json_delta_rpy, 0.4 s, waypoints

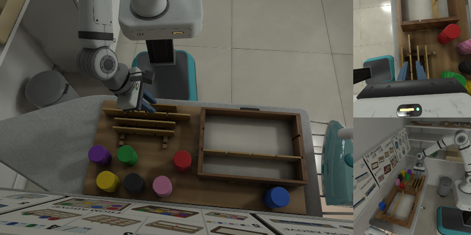R 572 27 1002, 5 43 -90, 99 -11 0, 20. Base. Camera 892 113 1649, -39 -2 -92, 3 100 -3

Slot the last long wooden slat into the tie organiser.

{"arm": {"position": {"x": -9.3, "y": -19.9, "z": -28.7}, "rotation": {"roll": -0.3, "pitch": 0.3, "yaw": 0.1}}, "base": {"forward": 0.2, "left": 0.0, "turn_left": 0.0}}
